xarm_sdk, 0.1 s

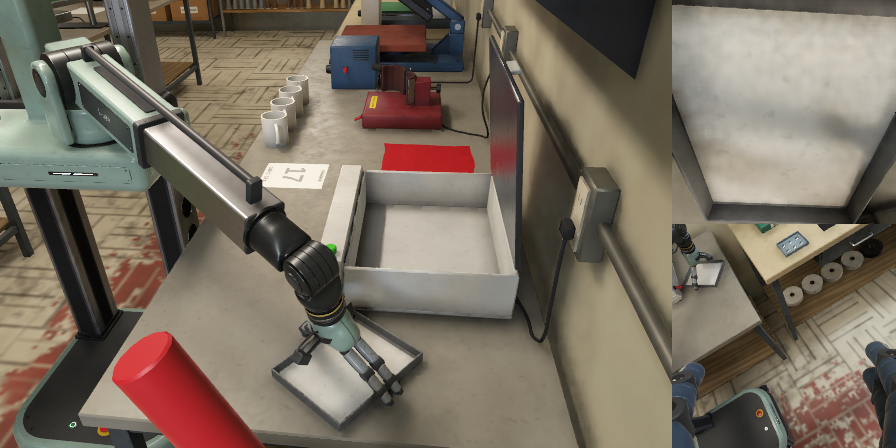R 578 -7 414, 16 61 -77, 88 -45 -17, 126, tips 0 -75 146, 12 74 147, -12 74 147. L 413 734 9, -21 16 -97, -61 -79 0, 126, tips 0 100 128, 12 -100 130, -12 -100 130. Camera 1054 824 692, -84 -13 -53, -13 99 -3
right.set_servo_cartesian([578.0, -7.0, 413.6, -167.7, -37.7, 55.5])
right.set_gripper_position(850)
right.move_thumb(0.0, -74.9, 145.6)
right.move_index(11.5, 73.6, 146.7)
right.move_middle(-11.5, 73.6, 146.7)
left.set_servo_cartesian([413.4, 734.1, 9.2, 180.0, 15.1, -37.7])
left.set_gripper_position(850)
left.move_thumb(0.0, 99.6, 127.9)
left.move_index(11.5, -100.1, 130.4)
left.move_middle(-11.5, -100.2, 130.0)

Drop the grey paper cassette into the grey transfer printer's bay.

right.set_servo_cartesian([578.1, -7.0, 413.6, -167.7, -37.7, 55.5])
left.set_servo_cartesian([413.2, 734.2, 8.8, 180.0, 15.1, -37.7])
left.move_thumb(0.0, 93.7, 132.8)
left.move_index(11.5, -94.1, 133.8)
left.move_middle(-11.5, -93.8, 134.0)
